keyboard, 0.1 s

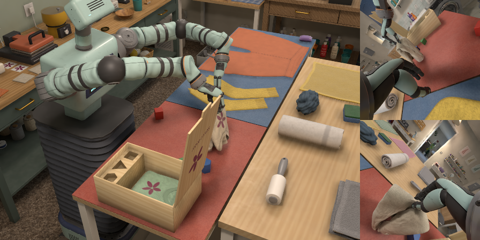R 118 817 1206, 15 99 -7, 88 -16 -44, 1, tips 12 29 105, 18 43 106, 4 44 106. L 140 882 1461, -1 100 -9, 13 9 99, 31, tips 13 -18 104, 18 -61 105, 3 -61 105. Base. Camera 1004, -2 58 81, 100 3 0

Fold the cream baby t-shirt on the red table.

R> a2 f8 w3 x1
